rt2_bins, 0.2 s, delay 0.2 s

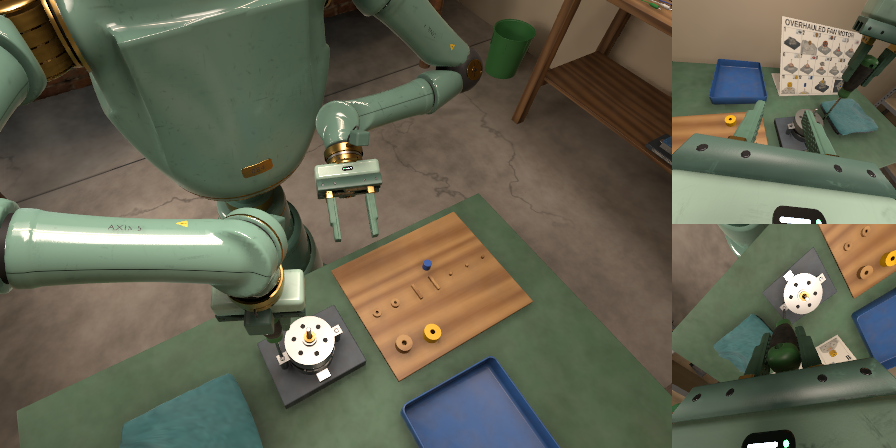R 436 -98 243, -3 2 -100, 42 91 0, 33. L 353 93 235, 89 -32 -33, -34 -94 -1, 52. Base. Camera 683 -125 820, -50 27 -82, 48 88 0

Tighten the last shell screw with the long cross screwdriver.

0 128 128 125 127 128 192 202 128 128 128 128 128 128 134 128 128 128
